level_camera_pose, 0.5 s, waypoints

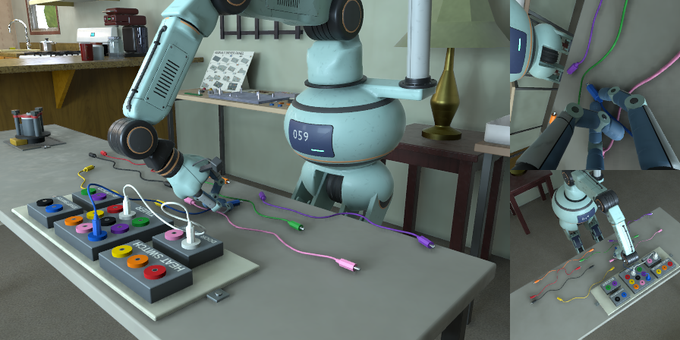R -66 340 920, 64 64 42, -54 77 -35, 22, tips 0 28 102, 13 8 147, -13 8 147. Base. Camera 1068, 0 28 96, 100 1 0
R484585480564564542446577465022t500500500i500500500m500500500 B500500500

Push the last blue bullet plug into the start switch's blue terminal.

R483586480564564542446576465000t500500499i483490489m518490489
